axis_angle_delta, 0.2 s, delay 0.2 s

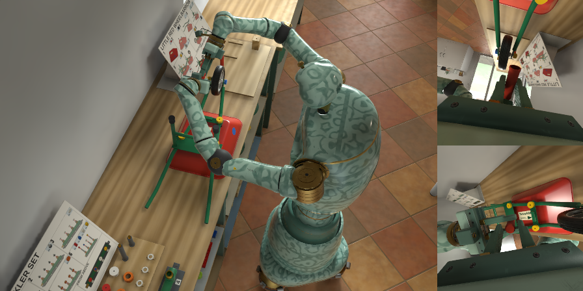R 571 -164 1155, 21 63 -75, 0 -76 -64, 32. L 572 -147 1127, 0 -83 -56, 100 0 -1, 20. Base. Camera 140 1039 2391, 17 -57 -80, -96 -29 0

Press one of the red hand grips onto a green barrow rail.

right position: -0.7 -2.1 2.5; rotation: 0.26 -0.72 -0.64 0.1
left position: 0.0 0.0 0.0; gripper: 0.0
base: 0.0 0.0 0.0
